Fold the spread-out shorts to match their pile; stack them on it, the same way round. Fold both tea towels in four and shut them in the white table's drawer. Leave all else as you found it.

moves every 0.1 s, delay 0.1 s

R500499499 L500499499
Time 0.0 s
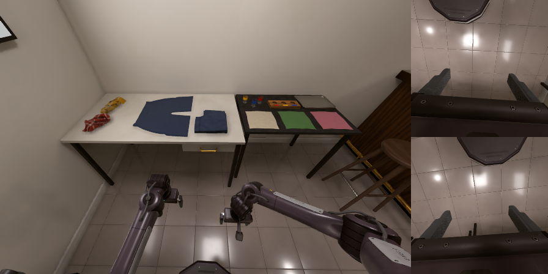C545 R535700303500600500400500504110e597605269 L456684317500600500400500504110e444628227 E503545

B501501500
B505505500
B510510501
B515516501
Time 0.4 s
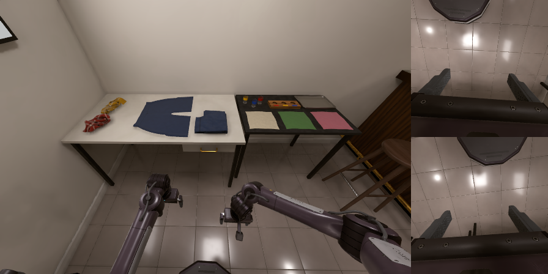C545 R534700304500600500400500504110e596605269 L456683318500600500400500504110e443628228 E503545

B520521501
B525525501
B529529502
L499500499 B532533502
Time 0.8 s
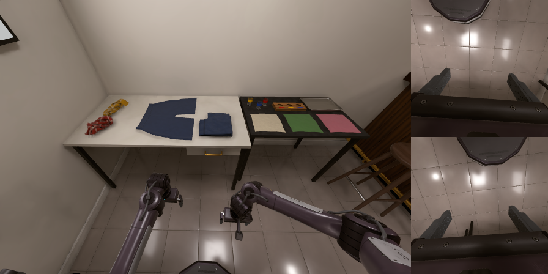C545 R534700304500600500400500504110e598605268 L456684318500600500400500504110e445628227 E503545

B536537502
B539540502
B542543503
B544546503
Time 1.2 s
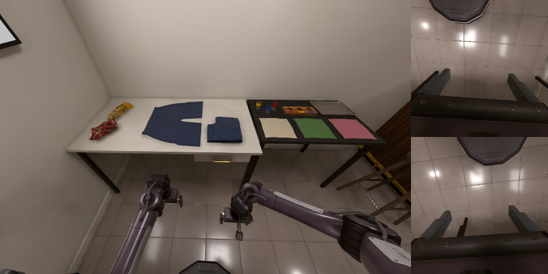C545 R534700304500600500400500504110e598605267 L456684318500600500400500504110e445628226 E503545

B546548503
B548549503
B550550503
B550551503
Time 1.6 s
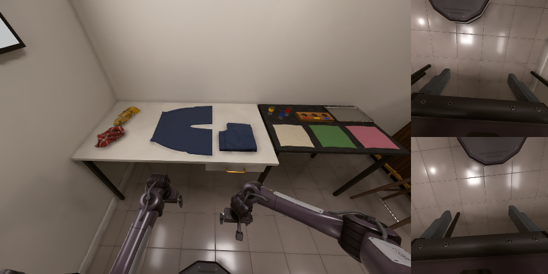C545 R535700303500600500400500504110e599605266 L456684318500600500400500504110e446628225 E503545

B550551503
B549550503
B548549503
B547548503
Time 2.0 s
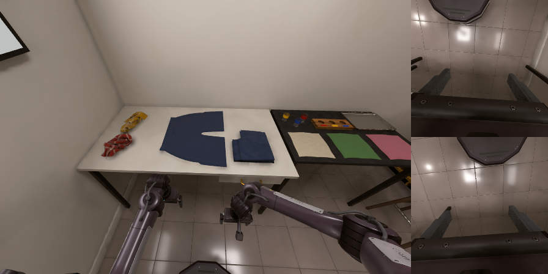C545 R535700303500600500400500504110e600605266 L456684317500600500400500504110e446627224 E503545

B545547503
B542544503
B540541502
B537537502
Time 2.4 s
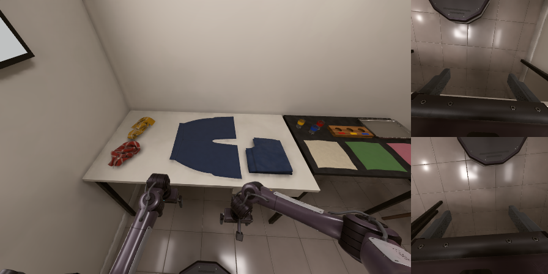C545 R535700303500600500400500504110e599605266 L456684317500600500400500504110e446627224 E503545

B533534502
B529530502
B525526501
B521521501
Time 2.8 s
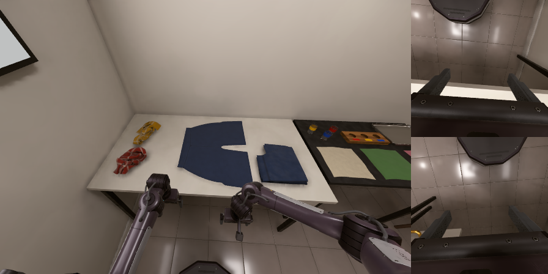C545 R535700303500600500400500504110e597605268 L456684317500600500400500504110e444627226 E503545

B516516501
B511512501
B507507501
hold
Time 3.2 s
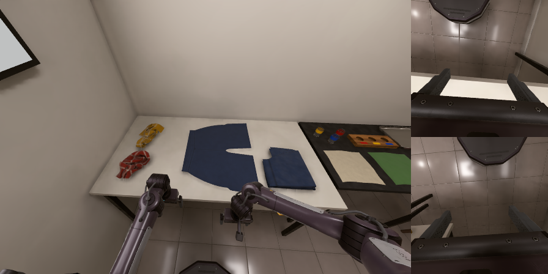C545 R535700302500600500400500504110e598605267 L456684317500600500400500504110e445627226 E503545

hold
R501500499
hold
hold
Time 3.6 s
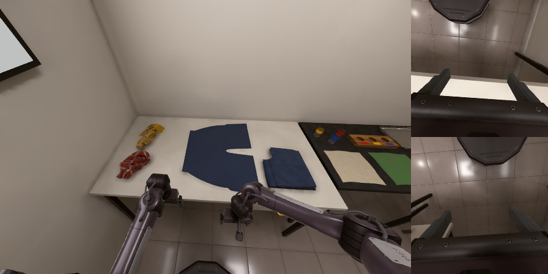C545 R534700303500600500400500504110e596605269 L456683317500600500400500504110e443628227 E503545

hold
hold
hold
hold
E499505
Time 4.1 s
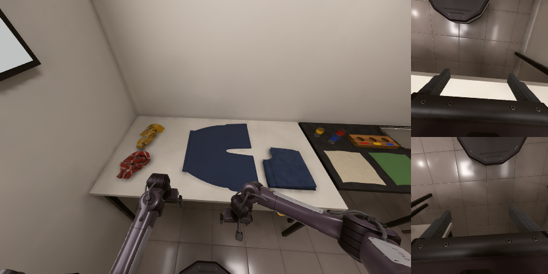C545 R535700303500600500400500504110e597605269 L456684317500600500400500504110e444628227 E503545

E497525
E493553
E490574
E490575
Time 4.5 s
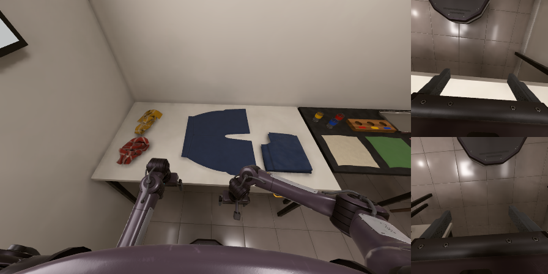C553 R533698305500600500400500502110e596602272 L455681318500600500400500502110e444625228 E502552

E493555
hold
hold
hold
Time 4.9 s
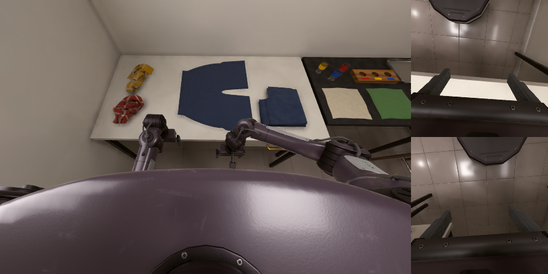C566 R531694310500600500400500499110e595598279 L452677321500600500400500499110e444621230 E500566

hold
hold
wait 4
Le496500505
hold
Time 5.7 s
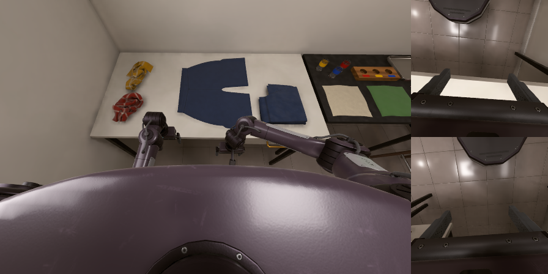C566 R531694310500600500400500499110e595598279 L452677321500600500400500499110e444621230 E500566

hold
R502497499500497500460 L501498500500503500460e496501508
R504493498500493500460 L502496501500507500460
R507490498500489500460 L503494501500512500460
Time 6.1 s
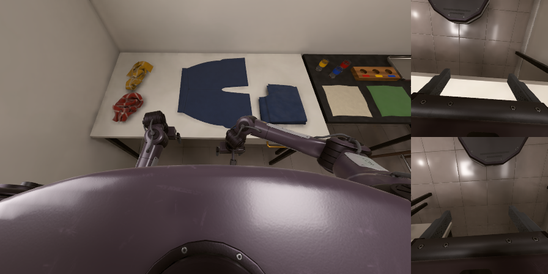C566 R532693310500600500400500496110e595598279 L453676321500600500400500502110e442621232 E500566

R509488497500486500500 L504493502500515500500
R509486496500484500460 L504492502500516500500
R509486496500484500471 L504492502500516500460
R509487497500485500500 L504492502500515500500
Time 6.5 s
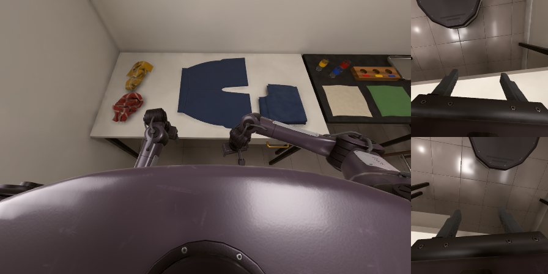C566 R535688309500600500403500474070e599594279 L454674322500600499403500525073e441621234 E500566

R510487498500485500500 L504492502501515500500
R509486497500484500500 L504492502501516500500
R509486496500484500500 L504493502500516500500
R509486497500485500500 L504492502500516500500
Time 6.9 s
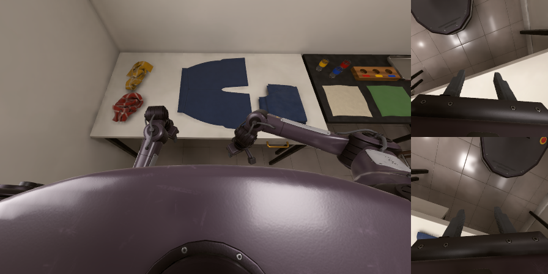C566 R539682308499600500412499452056e604590279 L456670324500600500412500547055e441621234 E500566

R509487497500485500500 L504492502500516500500
R509487497500484499500 L504492502500516500500
R509486497500484499500 L503492502500515500500
R509486497500485500500 L503492502500515499500
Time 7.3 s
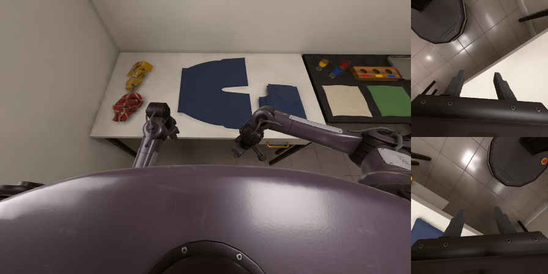C566 R543677308500600500424500435056e608586278 L458668325500600500424500565055e441621236 E500566

R509487496500485500500 L504492502500516499500
R509487496500484500500 L504493502500516500500
R509486497500484500500e509487499 L503493502500516500500
R509486497500485500500 L503492502500516500500
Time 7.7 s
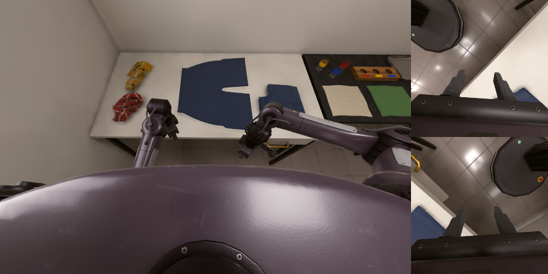C566 R548670306500600500444500417056e612581277 L460664326500600500444500583055e443621238 E500566

R509487497500485500500 L504492502500515500500e500500507
R509487497500485500500 L504492502500515500500
R509486497500485500500e508486499 L503492502500516500500
R509486497500484500500e507483501 L503493502500516500500
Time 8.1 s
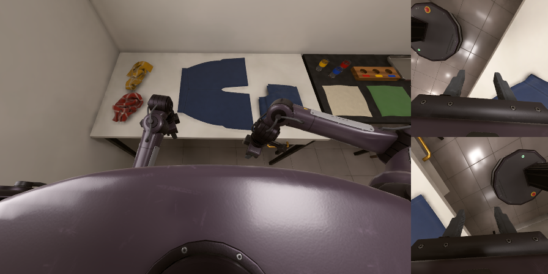C566 R552665305500600500465500406056e616576275 L461661328500600500466500594055e444621240 E500566

R508486497500484500500e507485499 L503493502500515500500
R508486496500485500500 L503492502500516500500
R509487496500485500500 L504492502501515500500
R507489497501488500500 L503494501501512500500
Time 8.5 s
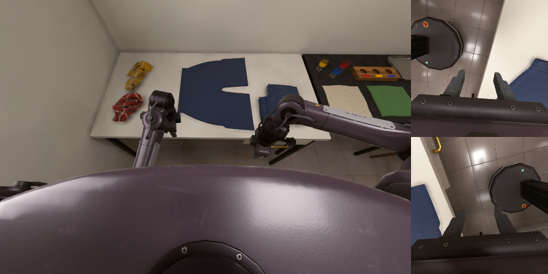C566 R556659304499600500488500401056e619570274 L463658329500600500489500599055e446621242 E500566

R504492498501492499500 L501496500500509500500
R501496498500495499500 L500497500
L499499500500501499500
hold
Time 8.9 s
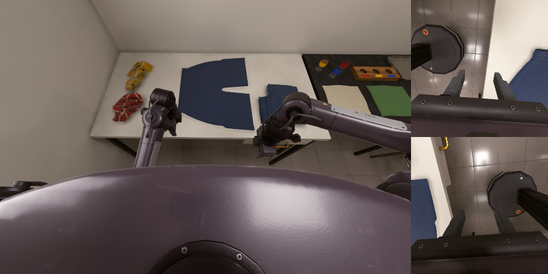C566 R558656304500600500500500400056e621567273 L464656330500600500500500600055e447621243 E500566

L499500499500500500500
R500499499
hold
L499499498
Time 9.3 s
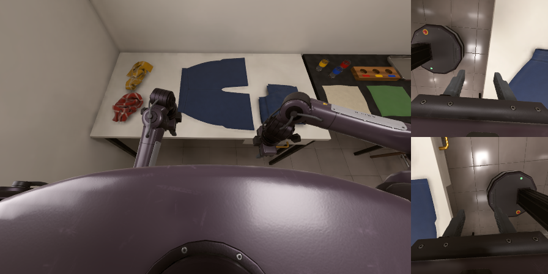C566 R558656304500600500500500400056e621567272 L464656330500600500500500600055e447621243 E500566

hold
L498499498
hold
L499499499
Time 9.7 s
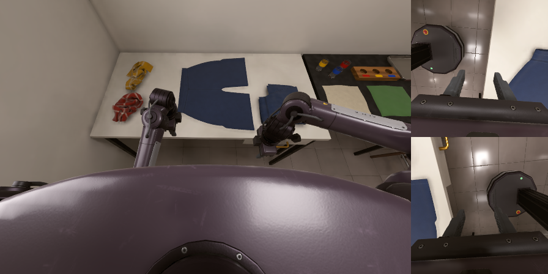C566 R558656304500600500500500400056e621567272 L464656329500600500500500600055e447621242 E500566

hold
E500491
E500468
E500441
E500425
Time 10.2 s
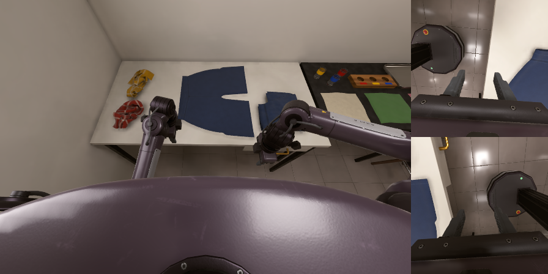C562 R558657303500600500500500400056e621568271 L464657328500600500500500600055e447622241 E500562

E500432
E500456
hold
hold
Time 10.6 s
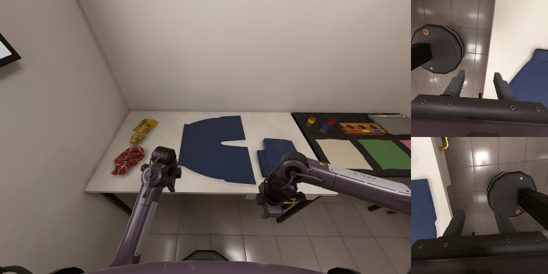C547 R558662299500600500500500400056e621573267 L464662324500600500500500600055e447627237 E500547

hold
hold
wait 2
B501500500
B506500500
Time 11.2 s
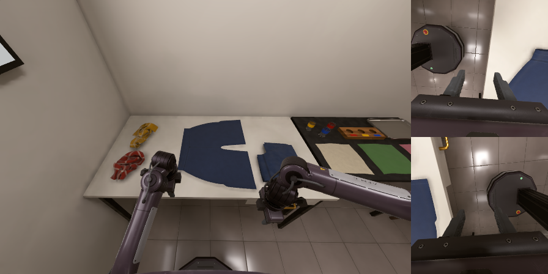C546 R558662298500600500500500400056e621574267 L464662324500600500500500600055e447627237 E500546

B515499500
B525499500
B533498500
B540498500
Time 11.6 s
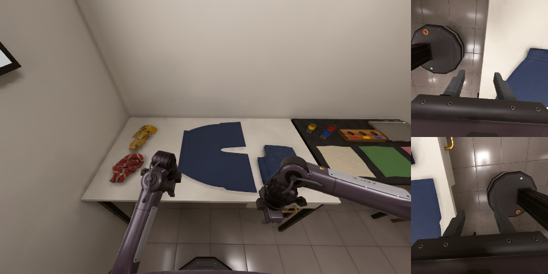C546 R558662300500600501500501400056e621574268 L464662325500600500500500600055e447628237 E500546

R499500501 B545498500
B547498500
B547497500
B546498500
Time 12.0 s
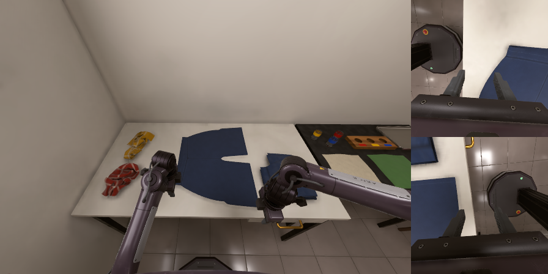C546 R558663299500600500500500400056e621574264 L464662324500600500500500600055e447627234 E500546

B543498500
B539498499
B533498500
B524499500
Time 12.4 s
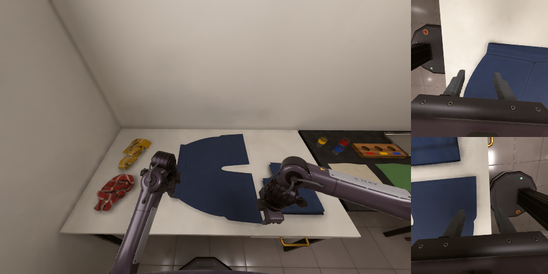C546 R558663298500600500500500400056e621573264 L464662323500600500500500600055e447627234 E500546

B515500500
hold
hold
hold
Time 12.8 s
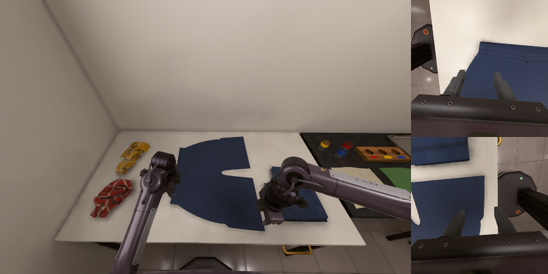C546 R558662297500600500500500400056e621573265 L464662323500600500500500600055e447627234 E500546

hold
hold
hold
hold
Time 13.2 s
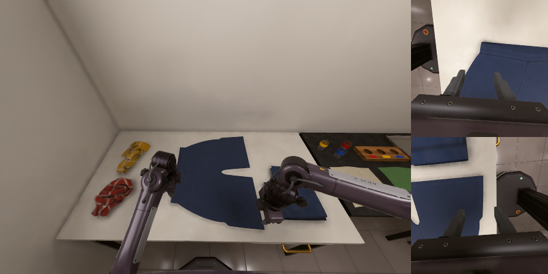C546 R558663299500600500500500400056e621574268 L464662324500600500500500600055e447627237 E500546

hold
hold
hold
R500507500 L499507501
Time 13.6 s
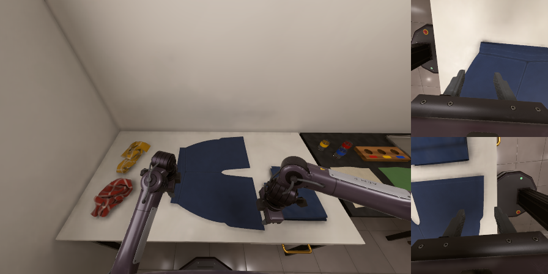C546 R558662298500600500500500400056e621574267 L464662324500600500500500600055e447627237 E500546

R501515502 L498516503
R502524504 L497524505
R503530505 L497530507
R504532503 L497533507
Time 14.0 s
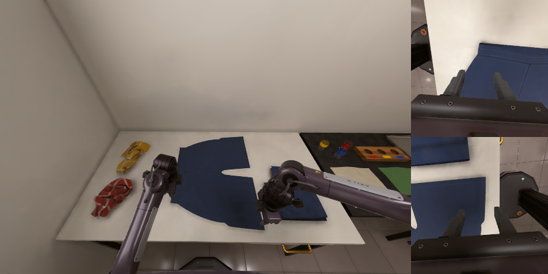C546 R559671300500600500500500400056e620576267 L463670326500600500500500600055e447627237 E500546

R504532503 L497534506
R504533504 L497533506
R503532503 L497532506
R502525503 L497526506
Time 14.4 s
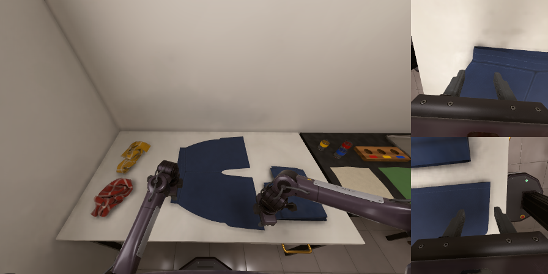C546 R561686302500600500500500400056e618581267 L462685329500600500500500600055e446627239 E500546

R501517503 L498518504
R501509500 L499509501
R500502499
hold
